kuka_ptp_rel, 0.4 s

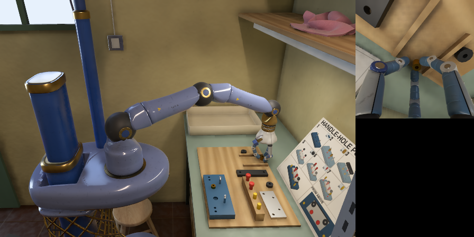R joints -26 73 -30 44 31 69 -95, 676 170 29, 0 0 -100, -15 99 0, 24, tips 0 -21 147, 17 10 147, -17 10 147. Torso joints 519. Base. Camera 229 -823 744, 4 89 -45, 100 -5 -1

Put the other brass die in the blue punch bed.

PTP_REL {A1 -0.16, A2 0.04, A3 0.04, A4 -0.13, A5 -0.05, A6 0.08, A7 0.26}
GRIP(0.0)
SET_thumb({thumb_x 0.0, thumb_y 13.7, thumb_z -5.3})
SET_index({index_x -14.7, index_y -8.3, index_z -7.4})
SET_middle({middle_x 15.6, middle_y -8.7, middle_z -8.3})
